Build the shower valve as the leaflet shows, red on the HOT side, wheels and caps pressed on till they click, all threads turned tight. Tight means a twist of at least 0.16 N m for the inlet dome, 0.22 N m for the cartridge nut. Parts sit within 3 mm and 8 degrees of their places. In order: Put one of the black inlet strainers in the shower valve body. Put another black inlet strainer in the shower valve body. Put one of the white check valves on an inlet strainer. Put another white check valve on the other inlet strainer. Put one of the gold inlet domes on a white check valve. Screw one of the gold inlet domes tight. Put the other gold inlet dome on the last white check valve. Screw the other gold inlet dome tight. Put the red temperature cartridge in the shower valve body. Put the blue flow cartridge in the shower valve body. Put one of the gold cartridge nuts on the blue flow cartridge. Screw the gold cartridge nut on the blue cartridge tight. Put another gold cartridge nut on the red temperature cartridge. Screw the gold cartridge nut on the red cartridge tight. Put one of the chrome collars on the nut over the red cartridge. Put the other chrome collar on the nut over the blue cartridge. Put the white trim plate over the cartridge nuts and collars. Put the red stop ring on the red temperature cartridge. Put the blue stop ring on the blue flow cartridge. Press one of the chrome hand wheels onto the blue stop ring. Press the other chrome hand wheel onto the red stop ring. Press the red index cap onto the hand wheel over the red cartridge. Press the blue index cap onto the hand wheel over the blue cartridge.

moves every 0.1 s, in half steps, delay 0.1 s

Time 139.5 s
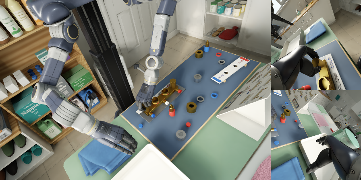C545 R453646326500600500597500476096t515488623i521606624m504606625r487607622l472604602e371615378 L475673387500600499566501575027t515475624i525433625m506432625r490458556l478459551e524561443

L500498500500604500500t502465486i497516494m499520491e512572499
Re502500499 L500498500500604500500m500519492e498590494
L503498501499604498500m500519492e468584478
L503498501499604498500
L501500502498604501500e411564453
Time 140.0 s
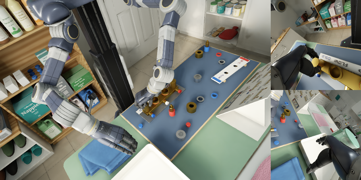C545 R453646326500600500597500476096t515488623i521606624m504606625r487607622l472604602e371615378 L476673387501600500600499493027t515475624i524433625m507432625r490457556l478458551e523578441

L501498502499592503500
L501498502501552502500
L499498503500518500500t502466487
L499498503t502468487i498515495m499519492
Lt503465486i497516495m499520491
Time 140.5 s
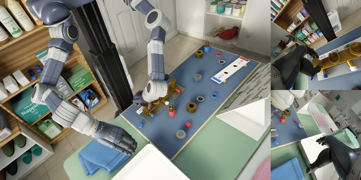C545 R453646325500600500597500476096t515488623i521606624m504606625r487607622l472604602e371615378 L476673387500600500577500436027t514474624i524433625m507432625r490457556l478458551e507588433

Lt502476493i498511497m499513495
Lt500494499i500503499m500503499
Lt500501500i501499500m500499500
L499498503498498501500t500502500i500498500m501498500
L499500503498484501500t500503500i500497500m500497500
L499500503500446500500t500506500i500495500m500496500r500500501l500500501
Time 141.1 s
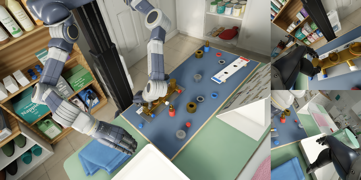C545 R453646326500600500597500476096t515488623i521606624m504606625r487607622l472604602e371615378 L476673387500600500577500436031t514477624i524431625m506429626r490457556l478458551e507587433

L499498503500410500500t501506500i500493500m500494500r500500503l501502503
L499496503498394501500t501504500i500496500m500497500r500501503l501502506
L498496504498392501500t501501500r500502506l500501503
L498496504498392501500r500501504l501502503e557448542
L497498502498392501500r499500504l501502503
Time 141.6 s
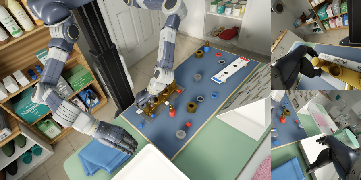C545 R454646326500600500597500476096t515488623i521606624m504606625r487607622l472604602e371615378 L476674387501600500600499508043t515482624i524424625m506424626r490459560l478460556e528580445

L495498503500392500500r500500502
L495498503498404501500r500500502l500500502
L499496503498436501500r500500502
L501496502498466501500r500500502l500499501e474476486
L503498501497478499500r500501501e496498498
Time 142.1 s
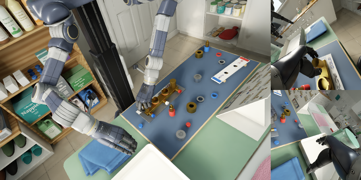C545 R453646325500600501597500476096t515488623i521606624m504606625r487607622l472604602e371615378 L475673387500600500558500582043t515482624i524424625m506424626r490459565l479461559e524561442

L505502504499480498500e503506501
L503502508502480499500
L499500506502480499500e499504498
L497498502500480500500
L498498504500482500500
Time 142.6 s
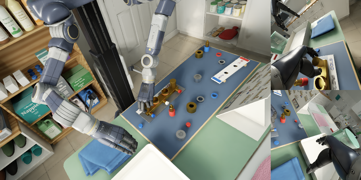C545 R453646326500600500597500476096t515488623i521606624m504606625r487607622l472604602e371615378 L476673387500600500540500592043t515482624i524424625m506424626r490460566l479461559e523561442

L501498502500482500500
L501498502500480500500e506512501
L499500503500466500500
L498500501498434501500
L497500502497406499500e496576491
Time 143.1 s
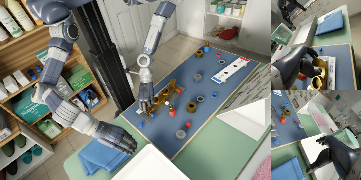C545 R453646326500600500597500476096t515488623i521606624m504606625r487607622l472604602e371615378 L476673387500600501518499598043t515482624i524424625m506424626r490460566l479461559e525564443

L499498503499394498500e483586485
L501498504502392499500
L499500503502392499500e440558468
L499500503500392500500e429544466
L499498503499394498500
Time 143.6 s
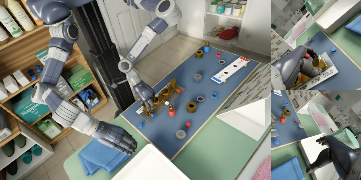C545 R453646325500600500597500476096t515488623i521606624m504606625r487607622l472604602e371615378 L476673387499600501430499571043t515482624i524424625m506424626r490460566l479461559e518583438

L499498503501410497500
L499500503502450499500
hold
hold
hold
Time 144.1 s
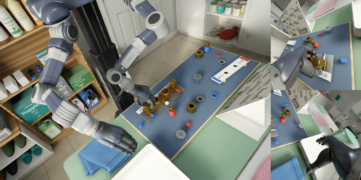C545 R453646325500600500597500476096t515488623i521606624m504606625r487607622l472604602e371615378 L476673387500600501401500517043t515482624i524424625m506424626r490460566l479461559e506591434

Lt500495500i499504500m500506499
hold
Li500504500m500506500
Lt500496500i500504500m500505500
L502498503498502501500t500501500i500504500m500504500
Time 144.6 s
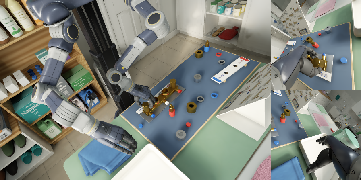C545 R453646325500600500597500476096t515488623i521606624m504606625r487607622l472604602e371615378 L476673387500600501402500517034t515478624i523428625m506430625r490460566l479461559e506591434

L502498503498504501500i500504500m500501500
L499500503500512500500i500504500e502490499
L499500503500526500500i500504500m500499500
L499498503500558500500t500492499i500502500m500504499
L499498503500588500500t501480496i499507498m499509497r500500498l500500498e557468520
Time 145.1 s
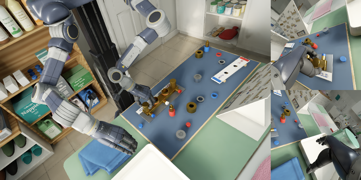C545 R453646325500600500597500476096t515488623i521606624m504606625r487607622l472604602e371615378 L476674387500600500404499528032t515480624i524433625m506431625r490460566l479461559e508589434

L499498503498602501500t502478494i499510497m499511496r500500497e563456526
L501498504498604501500t502476493i498512496m500512495r500500497l501500497e564452532
L501498504500604500500t501473492i498514496m500513495r500500497
L499498503500604500500t501471490i498516495m500515494r500500497l501499498
L499498503498604501500t501467488i497518494m499516493r500500497l500500498e545454535
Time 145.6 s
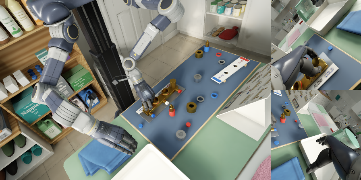C545 R453646326500600500597500476096t515488623i521606624m504606625r487607622l472604602e371615378 L476674387500600501464499593027t517476624i524433625m506434625r490460562l479461556e524578441

L501498504498598501500t501466486m500517492r500500497l500500498
L502498503498568501500l500500498
L502498503499534503500t501467487i498519493r500499497l500499498
L502498503501520502500
L501498502500518500500
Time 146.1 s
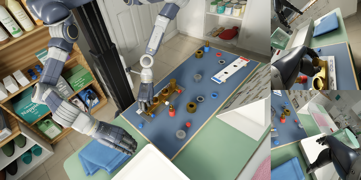C545 R453646325500600501597500476096t515488623i521606624m504606625r487607622l472604602e371615378 L476674387500600500534500594027t516474624i524433625m506433625r490460558l479460553e530568446

L499498503500516500500r499499499l500499498
L501498504500516500500
L502498503500516500500
L501498502500516500500m499519492r500498499
L501498502500516500500
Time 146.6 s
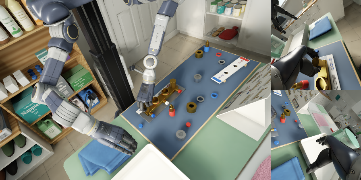C545 R453646325500600500597500476096t515488623i521606624m504606625r487607622l472604602e371615378 L476674387501600500550500587026t515474624i525433625m507432625r490459557l478459551e526563444

L501498502498516501500
L498496501498518501500e492496496
L499498503500530500500t503469488i496518494m499518493e495504496
L499498503500564500500t502477493i497514496m499514495e501518497
L499496503500594500500t502478493i497513496m499513495e512548499
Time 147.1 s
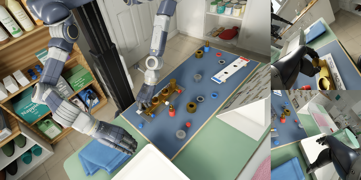C545 R453646326500600500597500476096t515488623i521606624m504606625r487607622l472604602e371615378 L476674387500600499566500575026t515475624i525433625m507433625r490457556l478459551e524561442

L499496503500604500500t502475492i497514496m499514495e516576502
Re502500499 L499498503500604500500t502471490i497515495m499515494e499592496
L502498503500602500500t502467488i497517494m499516493e465582476
L502498503500604500500t502466486i497518493m500517492e431568462
L502498503500604500500t502467487i497519493
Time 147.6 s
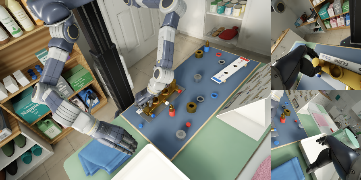C545 R453646326500600500597500476096t515488623i521606624m504606625r487607622l472604602e371615378 L475674387500600500600500491027t516475624i524433625m505433625r490457556l478459551e523579441

L502498503500588500500
L502498503500548500500t501469488
Li498518494m499517493
Lt502467487i497519493m499518492
hold
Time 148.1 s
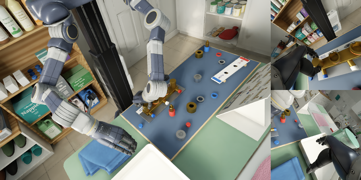C545 R453646325500600500597500476096t515488623i521606624m504606625r487607622l472604602e371615378 L476674387500600500576500436027t515475624i524433625m506433625r490457556l478459551e506587433

Lt501480494i498512497m500511496
Lt501497500i500502500m501502500
Lt500501500i501499500m501499500
Lt500503500i500498500m500498500
L501500504500480500500t500503499i500497499m500497499
